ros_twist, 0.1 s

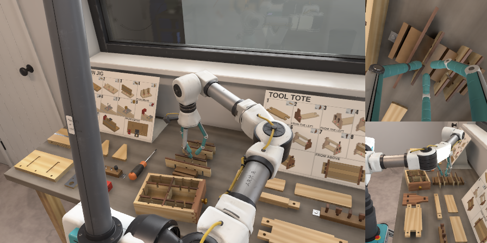R 597 69 71, 0 0 -100, 100 2 0, 20, tips 0 -16 200, 14 8 199, -14 8 199. Base. Camera -216 -365 831, 73 41 -55, 44 -89 -9

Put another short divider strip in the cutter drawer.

twist: {linear: {x: -0.001, y: 0.000, z: -0.066}, angular: {x: 0.00, y: 0.00, z: 0.00}}
gripper: {position: 0.016}
thumb: {thumb_x: 0.000, thumb_y: 0.031, thumb_z: 0.000}
index: {index_x: -0.021, index_y: -0.010, index_z: 0.001}
middle: {middle_x: 0.021, middle_y: -0.020, middle_z: 0.000}
cmd_vel: {linear: {x: 0.000, y: 0.000}, angular: {z: 0.00}}
